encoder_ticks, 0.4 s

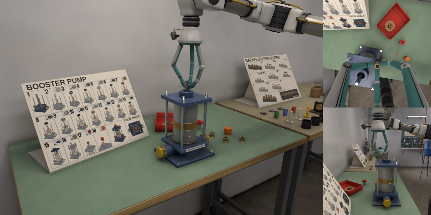R joints 104 3 -83 89 101 -98 -158, 532 158 243, 0 0 -100, -41 -91 0, 13, tips 0 -13 198, 12 7 199, -11 6 199. Torso joints 318. Camera -149 811 458, 75 -58 -31, -61 -79 1
3234,2079,1107,3064,3192,935,255,13,0,-13,198,12,7,199,-11,6,199,318

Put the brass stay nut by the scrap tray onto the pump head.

3224,2082,1101,3072,3183,942,258,0,0,1,193,-10,-5,189,10,-6,189,318
